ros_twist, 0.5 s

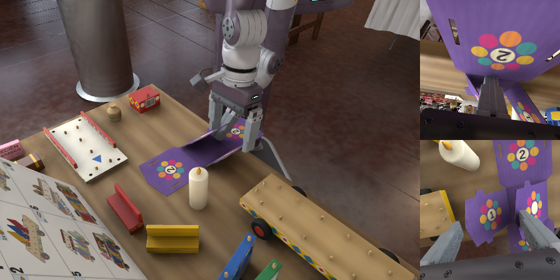R 446 -237 107, 16 -7 -98, -88 -47 -11, 94. L 351 -234 20, 32 -59 -74, 88 48 0, 0. Base. Camera 919 -404 550, -71 18 -68, 22 98 4

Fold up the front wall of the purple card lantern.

right_twist: {linear: {x: -0.118, y: -0.066, z: 0.023}, angular: {x: 0.10, y: 0.25, z: 0.00}}
right_gripper: {position: 0.094}
left_twist: {linear: {x: -0.001, y: 0.000, z: 0.000}, angular: {x: 0.00, y: 0.00, z: 0.00}}
left_gripper: {position: 0.000}
cmd_vel: {linear: {x: 0.000, y: 0.000}, angular: {z: 0.000}}
